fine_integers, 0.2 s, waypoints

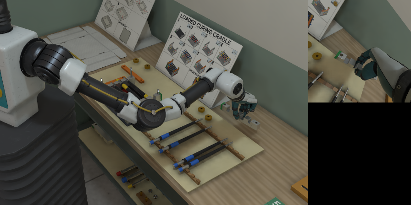R 502 -637 114, 0 0 -100, 95 -31 0, 15, tips 15 31 124, 24 61 125, 7 61 125, -10 42 57, -22 41 51. Base. Camera -798 -1017 1138, 70 41 -59, 50 -86 0
50159,-63711,11369,25359,18501,17,1454,1509,3124,12399,2381,6061,12536,659,6094,12520,-1041,4213,5655,-2185,4125,5112,0,0,0

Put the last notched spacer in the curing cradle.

50182,-63665,14651,25373,18532,24,0,1710,5278,11636,2179,4867,12123,583,5069,12083,-1062,4233,5643,-2114,4050,5159,-6,-2,0
